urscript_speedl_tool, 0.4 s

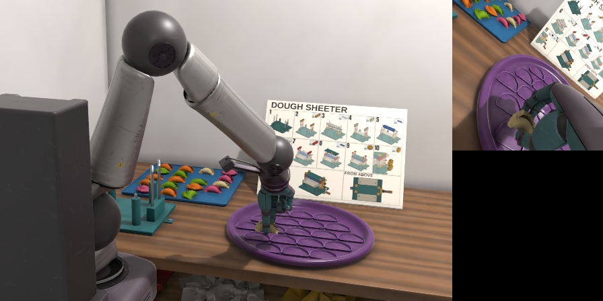R 111 488 1065, 0 100 1, 19 -1 98, 24, tips 15 27 124, 24 67 125, 6 65 125, -10 41 61, -22 40 55. Base. Camera 547, 1 28 96, 100 -3 0

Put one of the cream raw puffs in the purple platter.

speedl(in_tool([-0.003, -0.004, 0.011, 0.00, 0.00, 0.01]), a=5)
rq_move(233)
set_thumb([0.000, 0.004, 0.001])
set_index([0.002, -0.003, 0.000])
set_middle([0.000, -0.002, 0.001])
set_ring([0.000, 0.000, 0.000])
set_little([0.000, 0.000, 0.000])
set_base([0.000, 0.000, 0.000])
